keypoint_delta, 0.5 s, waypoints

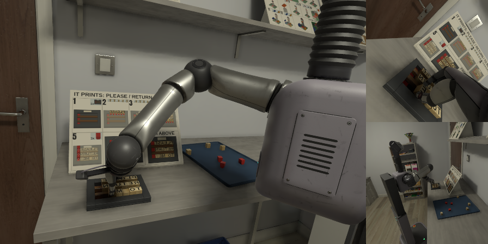R -166 339 552, -6 98 16, -37 -17 91, 8, tips 13 24 104, 13 52 105, 5 38 53, -8 37 47. Base. Camera 379, 2 23 97, 99 -10 0

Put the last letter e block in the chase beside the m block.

R494510521512498473518507459t501512497i502489497m500500500r500500500 B500500500
